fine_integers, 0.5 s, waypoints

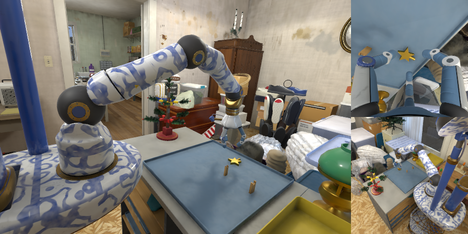R 672 -38 105, 11 0 -99, 99 6 11, 63, tips 0 -40 146, 35 19 146, -35 20 146. Base. Camera 0 -496 456, 57 77 -29, 81 -58 5
67177,-3809,10536,21029,22255,1145,6336,0,-3955,14645,3453,1942,14627,-3469,1967,14631,0,0,0

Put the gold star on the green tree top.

68486,-7697,7656,19832,24264,-47,6401,0,-3975,14649,3483,1954,14632,-3479,2048,14639,-2,18,2
